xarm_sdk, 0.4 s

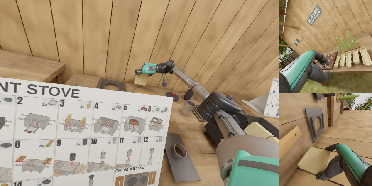R 753 -567 121, 68 -35 -64, 45 89 -1, 84, tips 17 0 126, 24 100 126, 6 97 125, -10 40 61, -21 40 55. L 362 502 386, 47 0 -88, -88 0 -47, 20, tips 15 -30 124, 24 -64 125, 6 -65 125, -10 -41 66, -21 -39 60. Base. Head -40 14. Camera 266 -60 408, 56 -62 -54, -58 -77 28
right.set_servo_cartesian([752.7, -566.8, 121.2, -179.5, 49.9, 153.6])
right.set_gripper_position(740)
right.move_thumb(16.5, -0.3, 125.6)
right.move_index(24.0, 99.6, 126.0)
right.move_middle(6.2, 97.0, 125.5)
right.move_ring(-9.5, 40.3, 61.4)
right.move_little(-20.6, 39.8, 55.2)
left.set_servo_cartesian([361.8, 501.9, 385.9, -151.7, -0.2, -89.9])
left.set_gripper_position(174)
left.move_thumb(15.1, -29.5, 124.2)
left.move_index(24.0, -63.8, 125.0)
left.move_middle(5.9, -64.5, 125.0)
left.move_ring(-9.9, -40.7, 66.5)
left.move_little(-21.1, -38.9, 59.8)
base.move(0.0, 0.0, 0.0)
head.move(-40.1, 14.3)

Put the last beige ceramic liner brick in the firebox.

right.set_servo_cartesian([652.7, -575.6, 133.3, -180.1, 50.1, 150.7])
right.set_gripper_position(608)
right.move_thumb(16.3, 35.5, 124.6)
right.move_index(22.8, 79.7, 128.4)
right.move_middle(6.1, 71.6, 121.7)
right.move_ring(-9.5, 41.1, 57.1)
right.move_little(-20.9, 40.6, 52.1)
left.set_servo_cartesian([361.2, 501.7, 386.1, -151.6, -0.2, -89.9])
left.set_gripper_position(176)
left.move_thumb(15.2, -29.5, 124.1)
left.move_index(24.1, -64.0, 124.7)
left.move_middle(5.9, -64.2, 125.0)
left.move_little(-20.9, -38.8, 59.8)
